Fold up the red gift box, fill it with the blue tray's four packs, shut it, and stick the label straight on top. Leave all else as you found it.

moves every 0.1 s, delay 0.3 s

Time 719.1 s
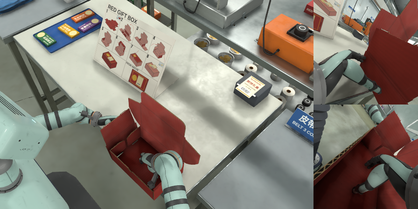C551 R492764381502600503435499576069t513498604i517581605m504579605e517725292 L464755415558518420419497441080t513511603i519410604m503410605e355737404

L521494500492503516500
Rm499499501 L515492496493500516500t502498501
L508490494494497516500
L504488493495494516500t503497501
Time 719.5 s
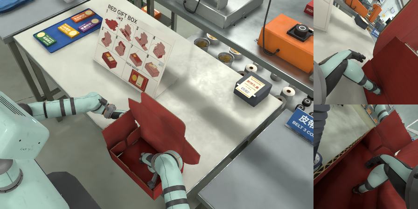C551 R492764381502600503435499576069t513498605i517581605m504579605e517725292 L476754419548517414419471449080t511512603i519410604m503410605e368729419

Rm499500502 L502489493497492516500
L503493489502491511500t506497501
L505498486509491504500t508497501
Rm499502501 L506506485513494497500e500495503
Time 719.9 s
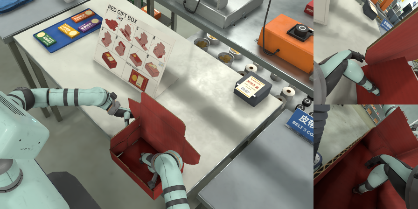C551 R492764381502600503435499576069t513498604i517581605m504579605e517725292 L480750417546520414430448451080t509511603i518411604m503410605e372718430

L505513488513497493500t506497501
L504510492509499495500t502497501
Rt500509500m499502500
Rt500508500m499502500 Lt497497501
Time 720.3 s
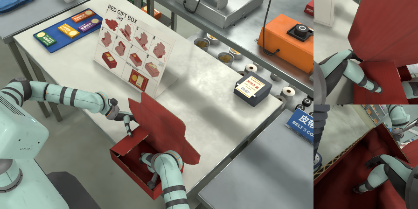C551 R492764381502600504435499576067t513500605i517581605m503579606e517725292 L481751413555532423440451437080t517511603i518411604m503410605e371710435

Lt496497500
Rt500507501m499502501 Lt495497500
Rt500506501m499503501 Lt494497500
Lt494496501
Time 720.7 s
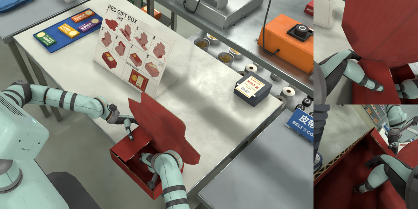C551 R492764381502600503435499576067t513501604i517581605m503580605e517725292 L482753412556535425439456434080t520511603i518411604m503410605e371713433

Rt501505501 Lt494496501
Lt494494501
Rt501504501 Lt493494501
Lt493495500
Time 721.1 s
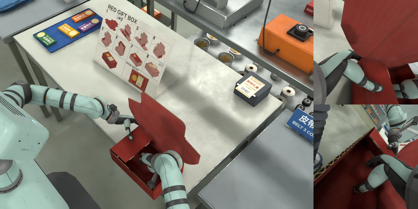C551 R492764381502600503435499576067t512501605i517581605m503580605e517725292 L482753412556535425439456434080t518510603i518411604m503410605e371713433

Rt501503501m499504501 Lt493496500
hold
Rt501502501 Lt495497500
Rt501502500m500505500
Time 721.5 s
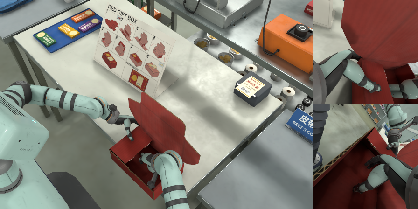C551 R492764381502600503435499576067t513501605i517581605m503579605e517725292 L482753412556535425439456434080t514507603i518411604m503410605e371713433

Rt501501500
Rm500506500
Rt501500500
Lt497497500
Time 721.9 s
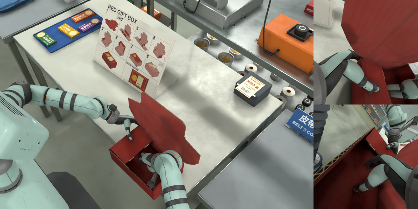C551 R492764381502600503435499576067t513500605i517581605m503579605e517725292 L482753412556535425439456434080t512507603i518411604m503410605e371713433

Rm499505500
Rt500499500
Lt498498500
hold
Lt498498501
Rt500499500m500503501 Lt498498501
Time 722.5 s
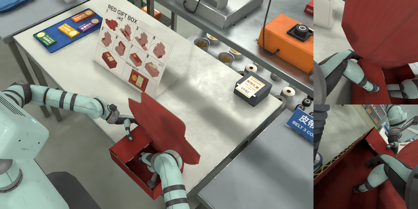C551 R492764381503600503435500576069t513500605i517580606m503582605e517725292 L482753412556535425439456434080t512507603i518411604m503410605e371713433

Rm500502501
Rt500498500 Lt499497500
hold
Rm500501501
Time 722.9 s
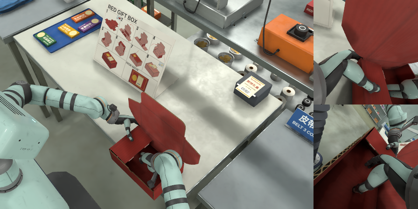C551 R492764381503600503435500576069t513499605i517580606m503582605e517725292 L482753412556535425439456434080t512508603i518411604m503410605e371713433

Rt500498499
hold
Rt500498499
Rt500498500
Rm501500501
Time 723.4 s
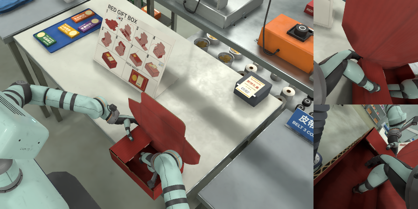C551 R492764381502600503435499576070t513499605i517580606m503582605e517725292 L482753412556535425439456434080t513507603i518411604m503410605e371713433

Rt500498500m501500500
Rt500497500
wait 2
Rm500500501 Lt497498501
hold
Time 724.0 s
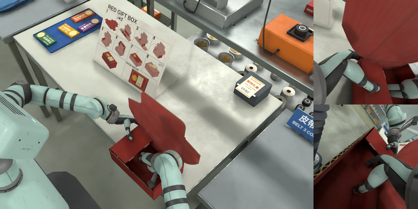C551 R492764381502600503435499576070t513498604i517580606m503582605e517725292 L482753412556535425439456434080t514507603i518411604m503410605e371713433

Rm500499501
hold
hold
hold
hold
Rm501499501 Lt497498500
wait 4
Rt499497500m501498501 Lt497497500
hold
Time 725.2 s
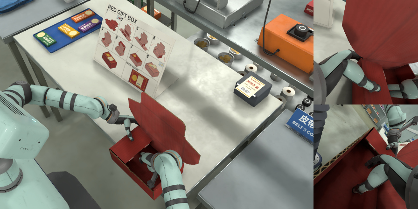C551 R492764381502600503435499576070t513498605i517580606m503581605e517725292 L482753412556535425439456434080t513507603i518411604m503410605e371713433

Rt499497499
hold
hold
hold
hold
